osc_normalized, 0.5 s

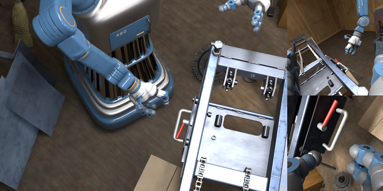R 516 -79 802, 58 44 -68, -23 -71 -66, 40, tips 0 -32 115, 15 31 117, -15 31 117. L 460 270 1028, 26 -96 -8, -92 -22 -32, 115, tips 0 72 116, 15 -71 117, -15 -71 117. Camera 1036 -432 2314, -35 20 -92, 51 86 -1

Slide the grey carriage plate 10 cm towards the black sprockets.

[0.117, 0.181, -0.198, 0.230, 0.444, -0.153, 0.28, 0.000, 0.000, 0.000, 0.000, 0.000, 0.000, 0.000, 0.000, 0.000, 0.000, 0.000, 0.000, 0.000, 0.000, 0.000, -1.00, 0.000, 0.000, 0.000, 0.000, 0.000, 0.000, 0.000, 0.000, 0.000]
